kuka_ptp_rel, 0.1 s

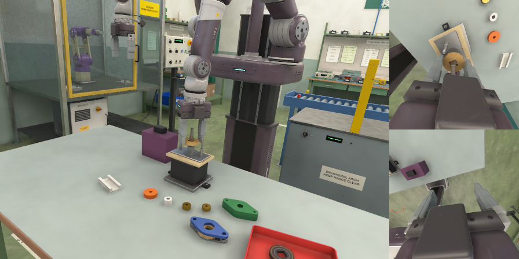R joints 36 3 29 107 -1 40 -36, 325 -384 369, 0 -1 -100, 0 -100 1, 94. L joints -20 39 37 91 0 12 82, 396 64 149, 0 0 -100, 88 -48 0, 52. Torso joints 879. Base. Camera 1006 547 438, -75 -58 -31, -63 77 7

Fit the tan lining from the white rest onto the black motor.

L: PTP_REL {A1 0.11, A2 0.78, A3 0.18, A4 -0.47, A5 0.04, A6 -0.49, A7 -0.15}
L: GRIP(45.1)
